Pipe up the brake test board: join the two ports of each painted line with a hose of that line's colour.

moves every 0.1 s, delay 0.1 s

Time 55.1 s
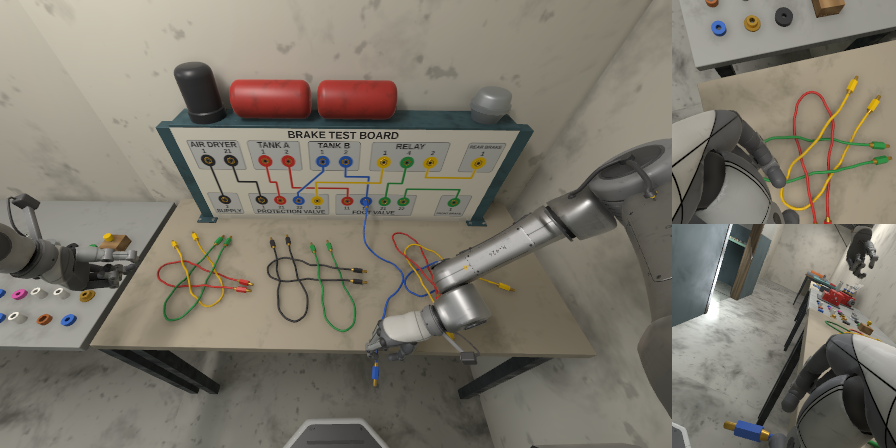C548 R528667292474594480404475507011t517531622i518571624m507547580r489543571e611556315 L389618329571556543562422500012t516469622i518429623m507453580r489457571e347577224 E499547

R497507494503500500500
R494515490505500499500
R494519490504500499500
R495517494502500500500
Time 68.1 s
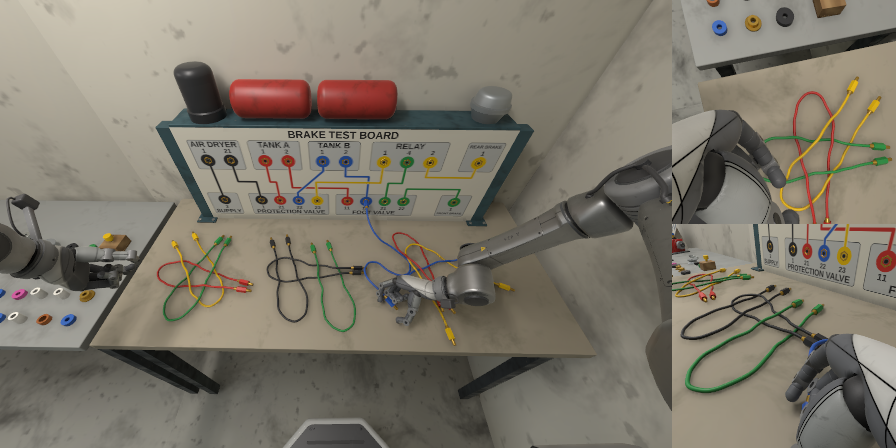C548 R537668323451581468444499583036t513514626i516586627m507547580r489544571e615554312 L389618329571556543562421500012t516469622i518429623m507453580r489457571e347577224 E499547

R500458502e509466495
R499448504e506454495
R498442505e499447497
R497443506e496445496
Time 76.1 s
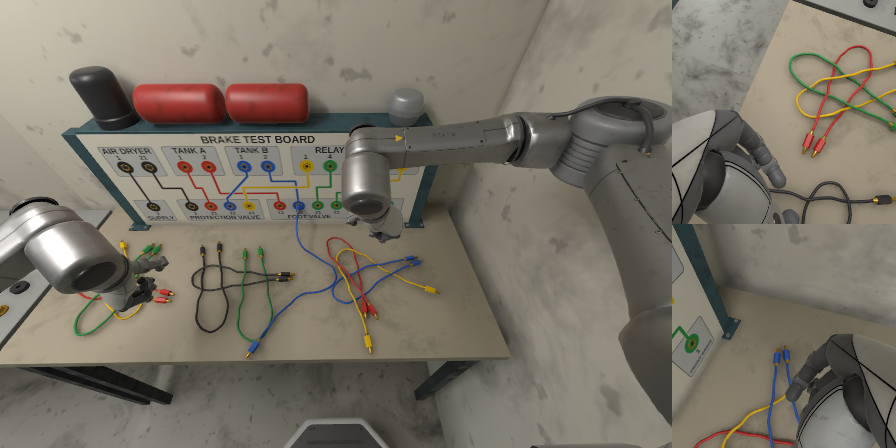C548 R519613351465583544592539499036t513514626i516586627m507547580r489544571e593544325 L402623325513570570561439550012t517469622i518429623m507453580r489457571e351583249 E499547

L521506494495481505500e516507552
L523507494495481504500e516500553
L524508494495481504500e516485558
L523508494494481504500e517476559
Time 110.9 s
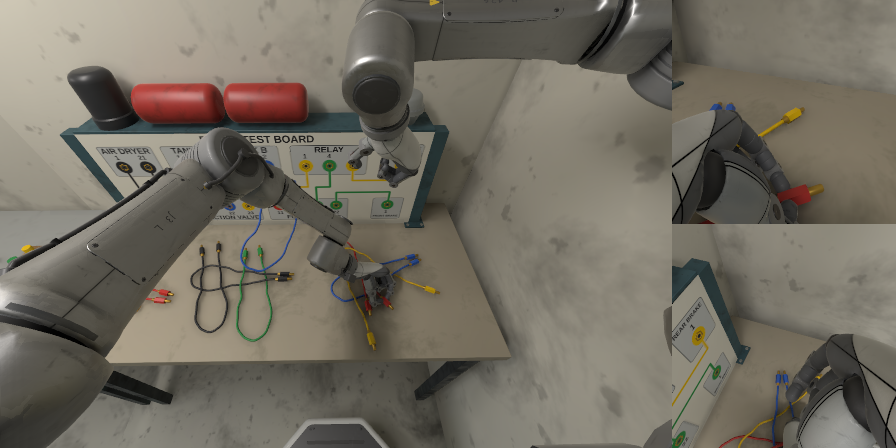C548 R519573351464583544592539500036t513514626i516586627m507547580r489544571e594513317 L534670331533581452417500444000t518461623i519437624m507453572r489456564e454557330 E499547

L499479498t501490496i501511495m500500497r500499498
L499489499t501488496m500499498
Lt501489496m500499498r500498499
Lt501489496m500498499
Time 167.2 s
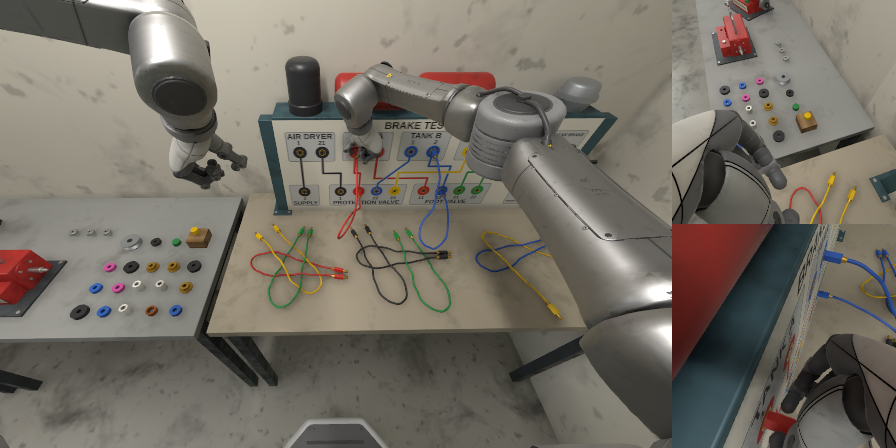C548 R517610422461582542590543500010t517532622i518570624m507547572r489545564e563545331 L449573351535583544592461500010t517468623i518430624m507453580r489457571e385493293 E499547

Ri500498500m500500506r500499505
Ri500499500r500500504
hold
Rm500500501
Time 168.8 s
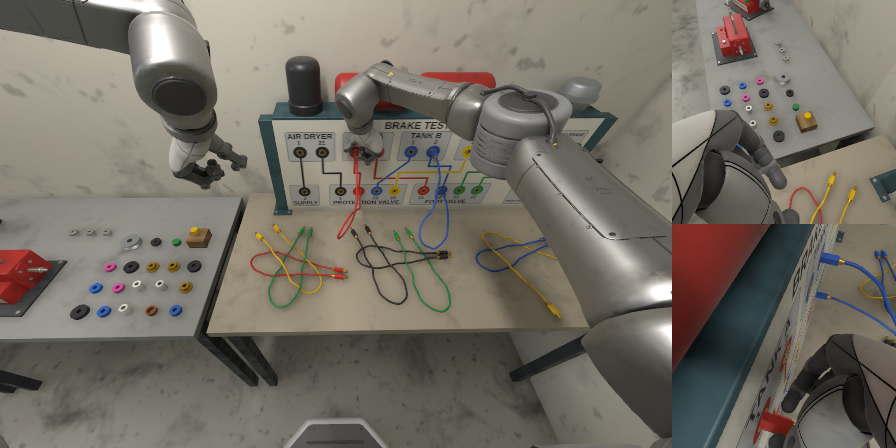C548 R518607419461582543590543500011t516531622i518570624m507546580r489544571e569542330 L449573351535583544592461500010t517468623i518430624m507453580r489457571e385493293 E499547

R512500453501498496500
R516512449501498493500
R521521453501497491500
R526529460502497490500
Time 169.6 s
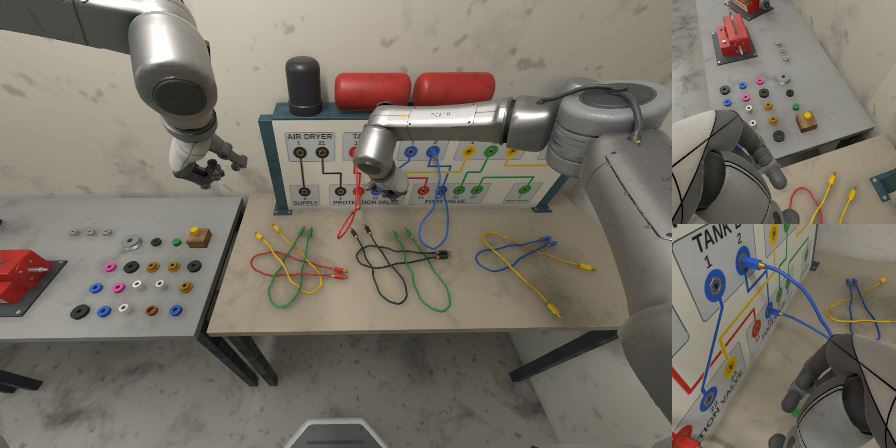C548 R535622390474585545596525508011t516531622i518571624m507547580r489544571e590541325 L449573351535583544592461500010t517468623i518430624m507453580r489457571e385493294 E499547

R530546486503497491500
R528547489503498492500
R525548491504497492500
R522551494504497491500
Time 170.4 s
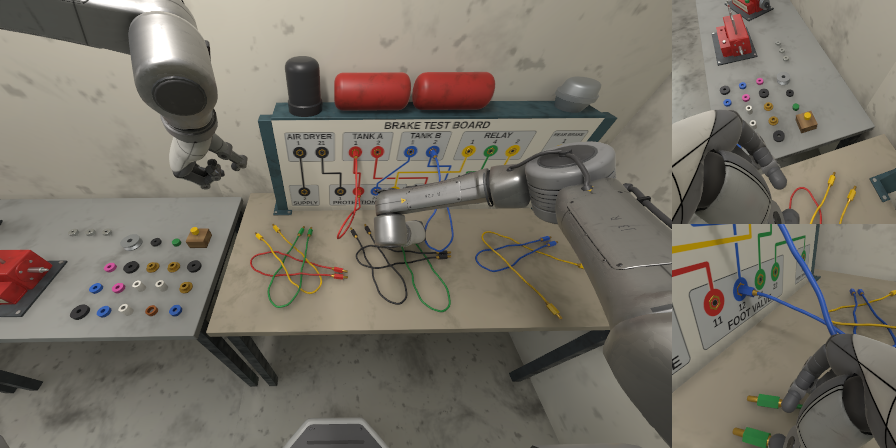C548 R555662383490585551599501517011t516531622i518571624m507547580r489544571e590564323 L449573351535583544592461500010t517468623i518430624m507453580r489457571e385493294 E499547

hold
hold
R500499498
hold
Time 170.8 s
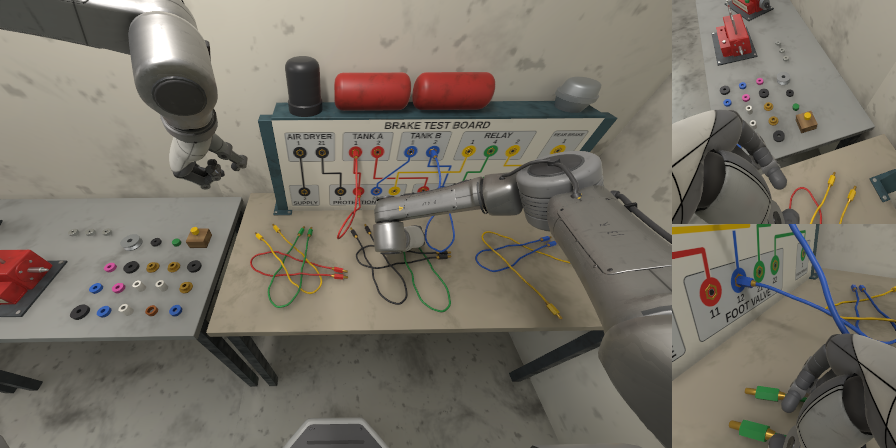C548 R555665383491585552598500517011t516531622i518571624m507547580r489544571e590565324 L449573351535583544592461500010t517468623i518430624m507453580r489457571e384493294 E499547

hold
R500499500
R499500500
hold
hold
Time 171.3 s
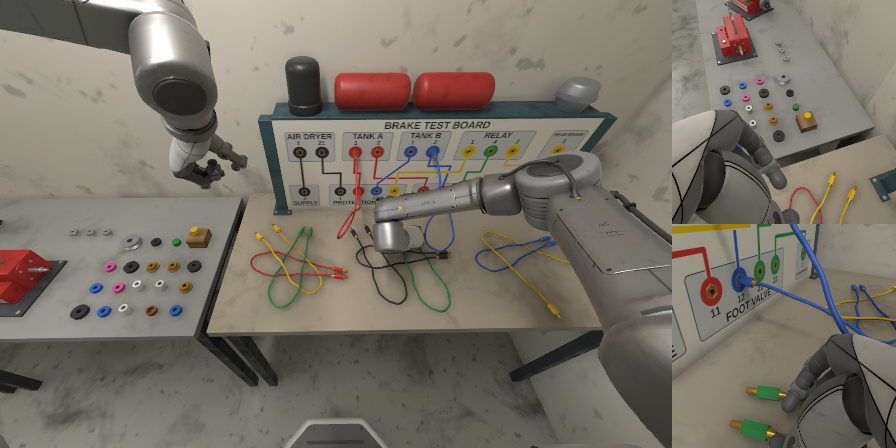C548 R555665383491585552599501517011t516531622i518571624m507547580r489544571e589565324 L449573351535583544592461500010t517468623i518430624m507453580r489457571e385493294 E499547

R501499500
R500504507
R499510513
R498514513500500499500
R498514509
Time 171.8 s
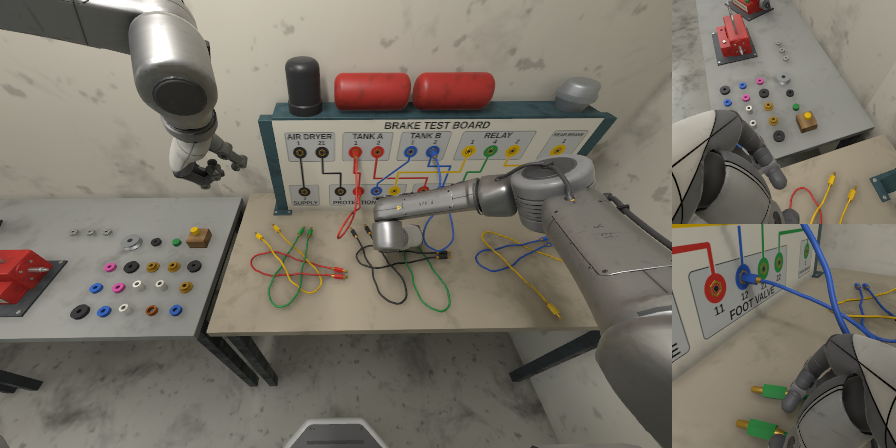C548 R554668387491585551599500517011t516531622i518571624m507547580r489544571e586569324 L449573351535583544592461500010t517468623i518430624m507453580r489457571e384493294 E499547

R499512505
R500509501
R500505499
R500501498
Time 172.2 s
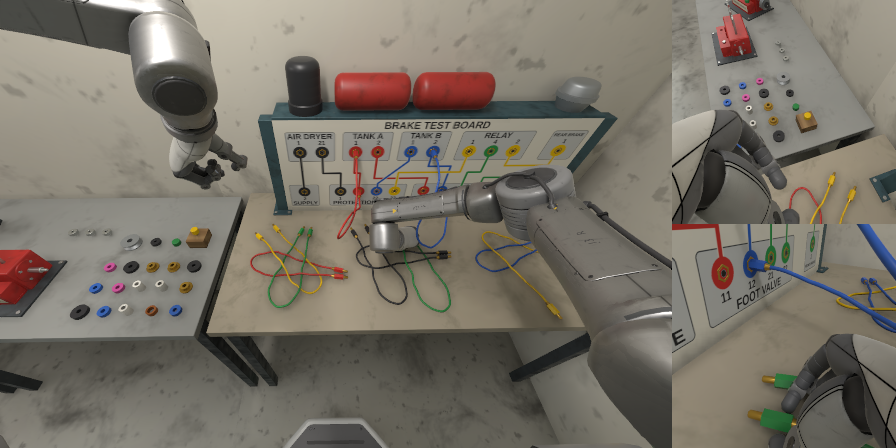C548 R554672389491585551599500517011t516531622i518571624m507547580r489544571e584572324 L449573351535583544592461500010t517468623i518430624m507453580r489457571e385493294 E499547

hold
Rt500501500i500498500
Rt500504500i500495500
hold
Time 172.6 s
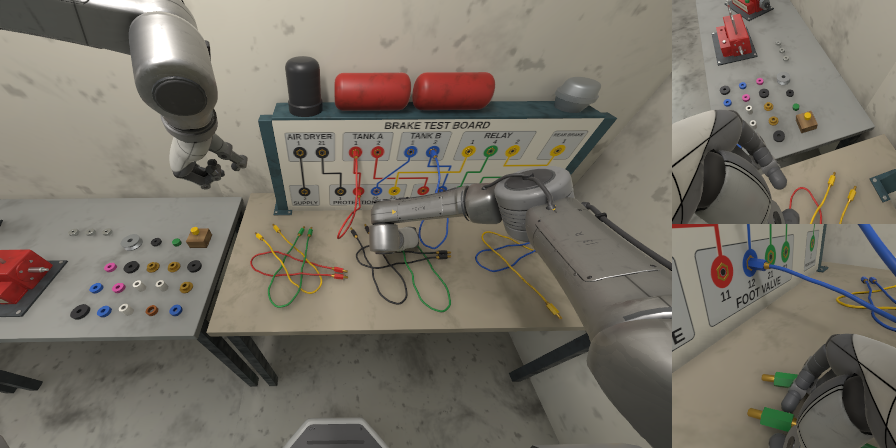C548 R554673389491585552599500517010t517532622i518569623m507547580r489544571e584572324 L449573351535583544592461500010t517468623i518430624m507453580r489457571e385493294 E499547

Rt500504500i500495500
Rt501504500i501496500
Rt500502500i500497499
Rt501511497i502489495m500501498r500500498
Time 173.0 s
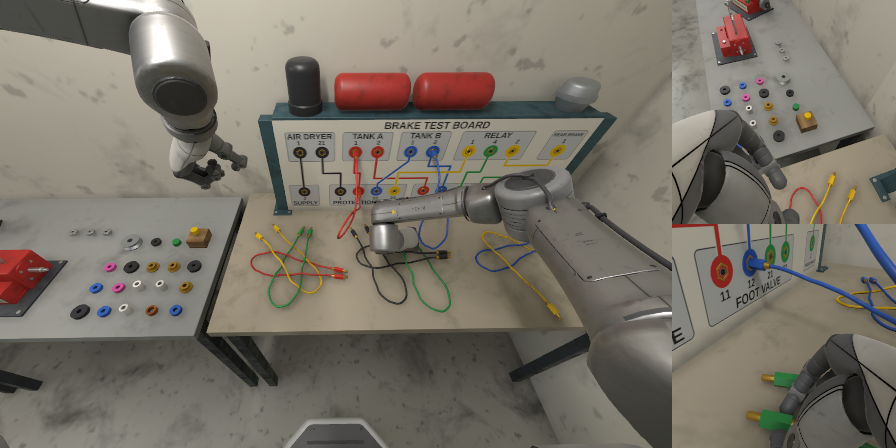C548 R554673389491585552599500517004t517535622i519565624m507546580r489544571e584572324 L449573351535583544592461500010t517468623i518430624m507453580r489457571e385493294 E499547

Rt502518493i504482490m500500496r500500497
Rt502521492i504480489r500500497
R501496499t502520492m500500497r500500497
R501491499t502520492i497484491m500500497r500500497
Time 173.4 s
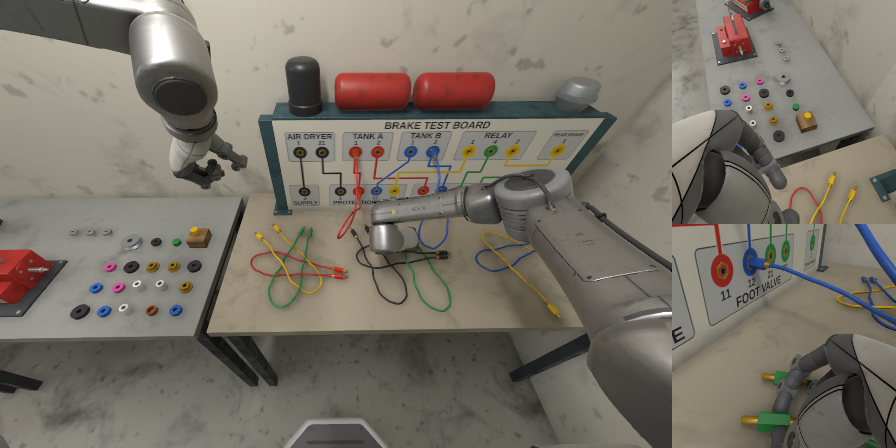C548 R554673389491585552599500517001t517537621i525562622m507547576r489544569e584572324 L449573351535583544592461500010t517468623i518430624m507453580r489457571e385493294 E499547

R500485500t502518493i501485492m500500497r500500497
R500480499t501513496i500490496m500500497r500500497
R500477499t501509497i498493498m500500497r500501497
R500477499t501509497m500500497r500501497
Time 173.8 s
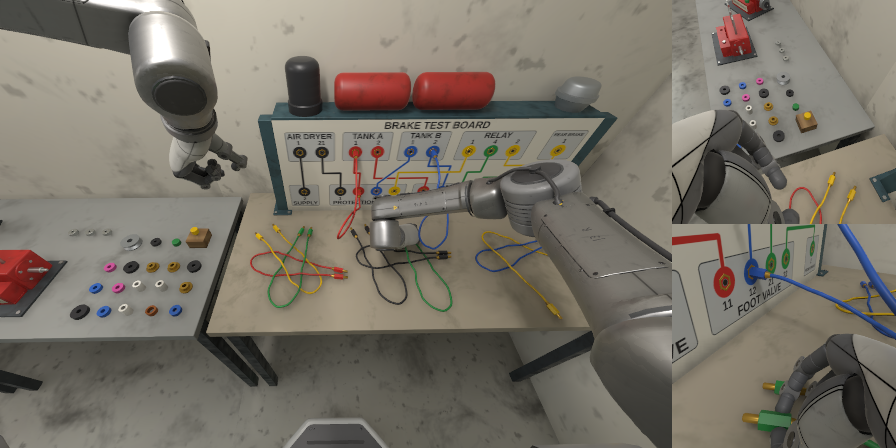C548 R554668389491585552598500517002t517536622i522562622m507547572r489544565e585568324 L449573351535583544592461500010t517468623i518430624m507453580r489457571e384493294 E499547

R500485499t501510496m500500497r500501497
R501493499t501510496i502492496m500501498r500501498
Rt500510496
Rt500510497m500502499r499501499
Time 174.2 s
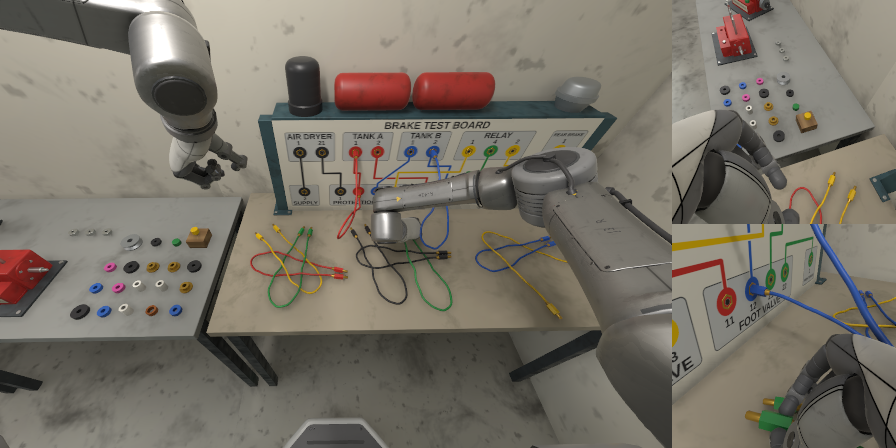C548 R554662389491585552599500517003t517536622i519563623m507547569r489545561e587564325 L449573351535583544592461500010t517468623i518430624m507453580r489457571e385493294 E499547

Rt500510497m500501499
R500498498t500510497
R501488497t500510496
R503475496501500501500t500510496
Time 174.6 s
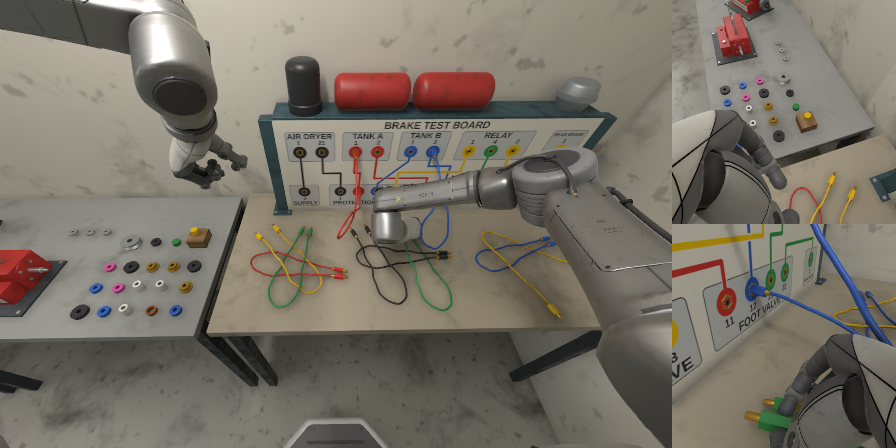C548 R554661389491585552599500517004t517536623i520563623m507549568r488546560e588563324 L449573351535583544592461500010t517468623i518430624m507453580r489457571e385493294 E499547

R506461493505501502500t499510496
R511451490509501502500t499511496i501491496
R515446489510501502500t499513496i501489495
R518445490510502502500t502516494i502487494e525465491
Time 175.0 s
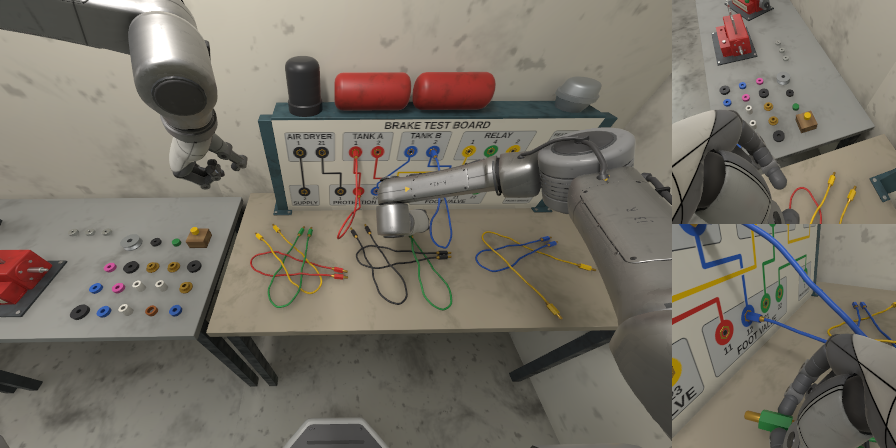C548 R557644386490580559599500516003t517536622i520563622m507549567r488546560e597550322 L449573351535583544592461500010t517468623i518430624m507453580r489457571e385493294 E499547

R520447491510502503500t502518493i503485493e526465487
R521448491510501503500t502520492i503484492e526468485
R523449491510501502500t502521491i501482490e527470482
R524448491509502502500t502521491
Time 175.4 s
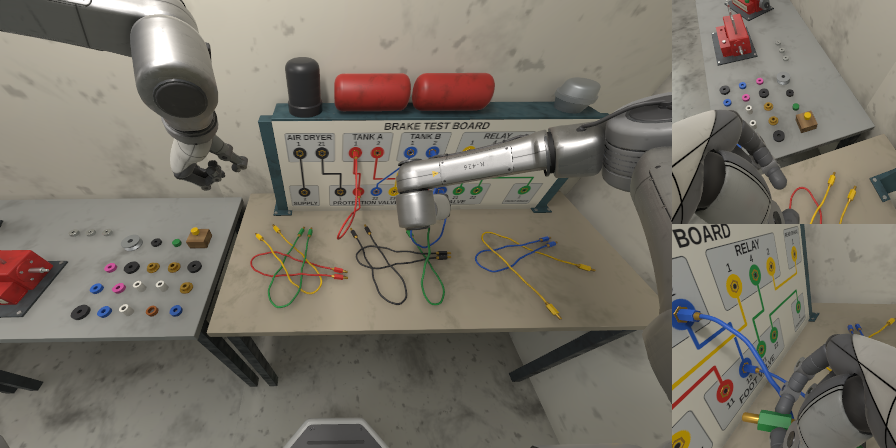C548 R564626383488572568599502515002t517537622i524561622m507549567r488546560e606540318 L449574351535583544592461500010t517468623i518430624m507453580r489457571e385493294 E499547

R525449491509502501500t502521491
R525449491509501501500t503521491
R525450492509501502500t503521491i500482490
R526450492509501502500t503521491
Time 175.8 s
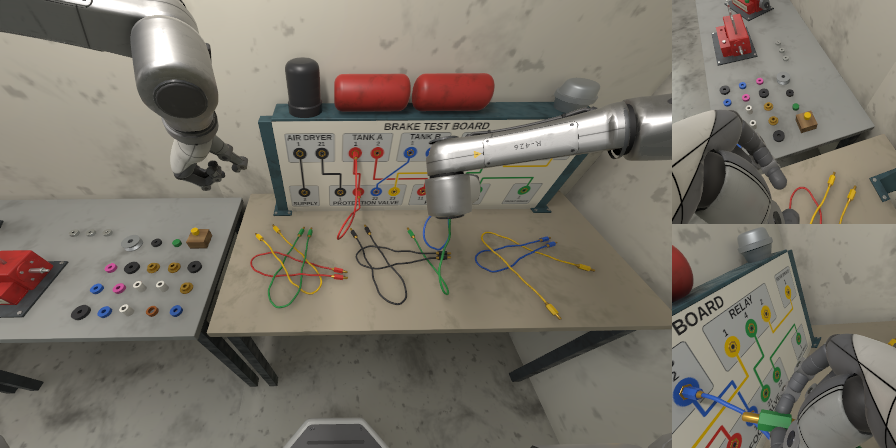C548 R574604380488562577599502513002t517537622i522562622m507549567r488546560e617528308 L449574351535583544592461500010t517468623i518430624m507453580r489457571e384493294 E499547

R526450492509501502500t503522491
R526450492509501501500t503522490e522478467
R526450492509501501500t503522490e519479466
R526450492509501501500t503522490
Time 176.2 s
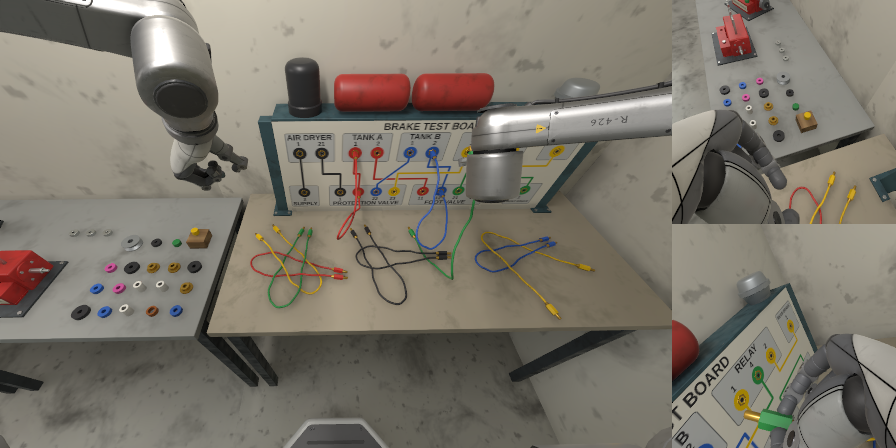C548 R584584378488552585599503513002t517537622i520562622m507549567r488546560e628518293 L449574351535583544592461500010t517468623i518430624m507453580r489457571e384493294 E499547

R526450492509502502500t503522491
R526450493509502502500t503522491
R526450493509501502500t503522491
R525450493510501501500t502522490
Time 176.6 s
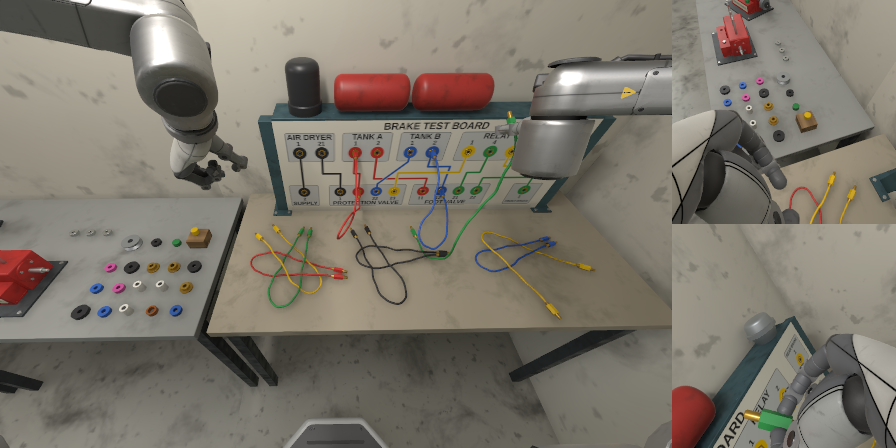C548 R597560375488539591599504511002t517537623i520562622m507549567r488546560e638511273 L449573351535583544592461500010t517468623i518430624m507453580r489457571e384493294 E499547

R525449493510501501500t502522490
R523449493511501501500t502522490
R522449493511501502500t502522490
R521448494512502502500t502522491e506496476
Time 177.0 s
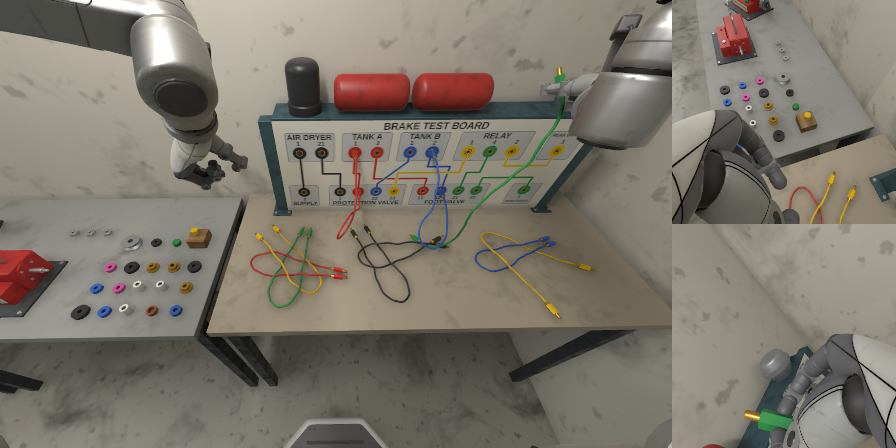C548 R607539373489525596599504510002t517537622i520562622m507549567r488546560e643510258 L449573351535583544592461500010t517468623i518430624m507453580r489457571e384493294 E499547

R518447495513502502500t502522491
R514448495513502501500t502522491
R509458496509501501500t502522490
R504469497t502522490
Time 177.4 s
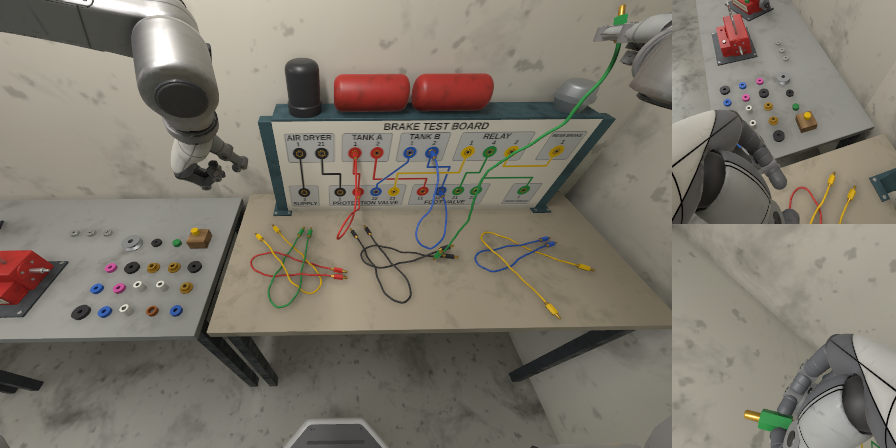C548 R614520371491510599599505509002t517537623i520562622m507549567r488546560e644510252 L449574352535583544592461500010t517468623i518430624m507453580r489457571e384493295 E499547

R501482499t502522490
R499493499t502522491
Rt502522491
Rt502522490
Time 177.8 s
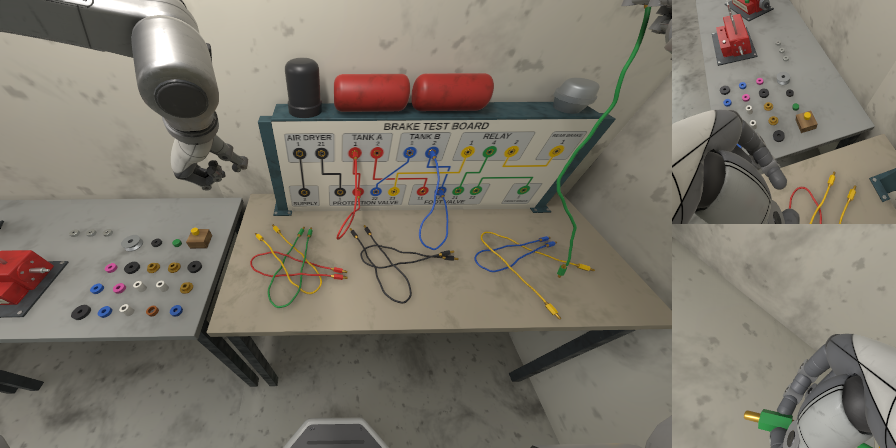C548 R615511371491507599599505509002t517537623i520562622m507549567r488546560e644509251 L449574352535583544592461500010t517468623i518430624m507453580r489457571e384493295 E499547

Rt502522490
Rt502522490
Rt502522491
R498499498t502522491
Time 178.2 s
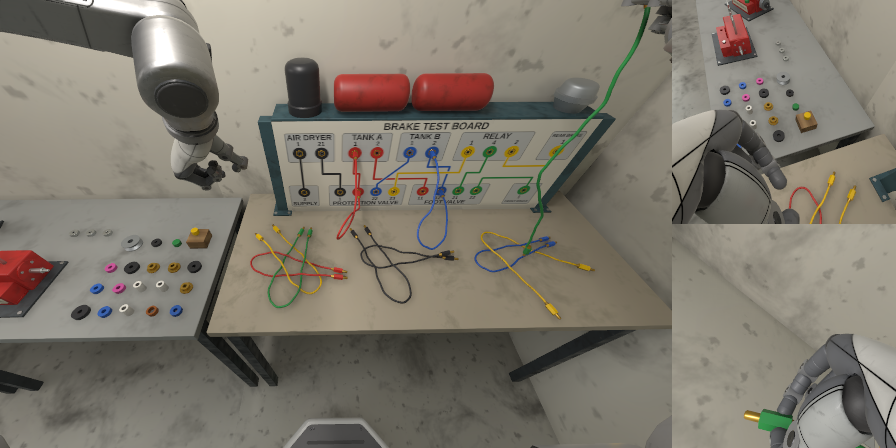C548 R615512371491507599599505509002t517537622i520562622m507549567r488546560e644509251 L449574351535583544592461500010t517468623i518430624m507453580r489457571e384493295 E499547

Rt502522491
R498498498t502522490
Rt502522490
Rt502522490
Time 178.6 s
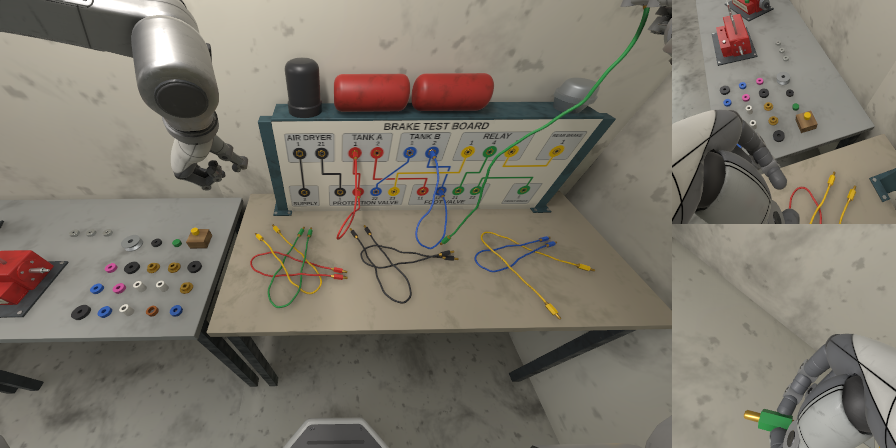C548 R615512371491507599599505509002t517537622i520562622m507549567r488546560e644509251 L449574351535583544592461500010t517468623i518430624m507453580r489457571e384493295 E499547

Rt502522490
Rt501522491
Rt501522491
Rt501522491
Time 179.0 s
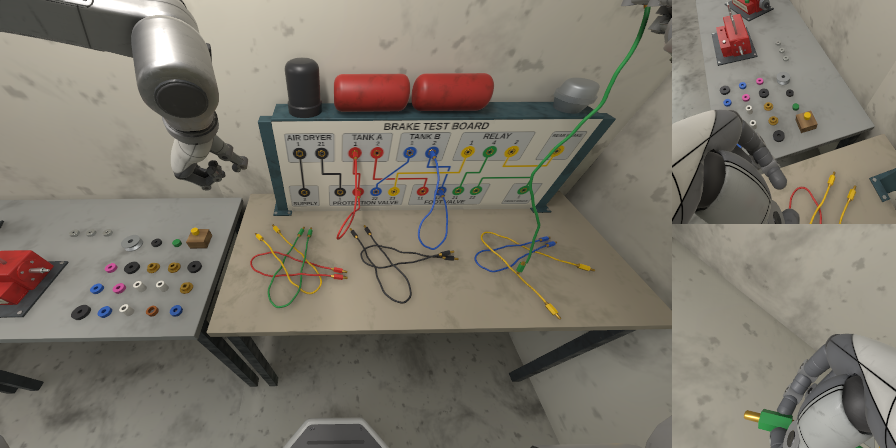C548 R615511371491507599599505509002t517537623i520562622m507549567r488546560e644509251 L449574351535583544592461500010t517468623i518430624m507453580r489457571e384493295 E499547

Rt501522490
Rt501522490
Rt501522490
Rt501522491
